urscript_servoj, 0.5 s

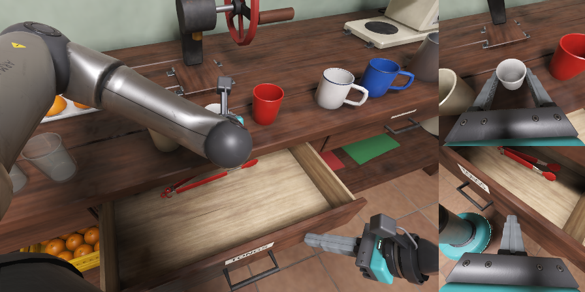R joints 79 58 -126 114 -67 12 -61, 315 -67 61, 12 72 -69, 99 -15 1, 0. L joints 80 44 -112 123 -164 100 121, 459 215 172, 73 44 -52, 52 -85 1, 57. Torso joints 219. Camera 81 33 544, 60 28 -75, 42 -91 0
servoj([1.3832, 1.0091, -2.1944, 1.9966, -1.1623, 0.2064, -1.0573]) # right
rq_move(255) # right
servoj([1.3973, 0.7665, -1.9471, 2.1512, -2.8650, 1.7492, 2.1080]) # left
rq_move(73) # left
set_torso([0.219])

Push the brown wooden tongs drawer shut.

servoj([1.3744, 0.6599, -2.0847, 1.6940, -1.0371, 0.2408, -0.9685]) # right
servoj([1.5815, 0.7349, -1.9856, 2.0700, -2.6583, 1.7439, 2.1314]) # left
rq_move(82) # left
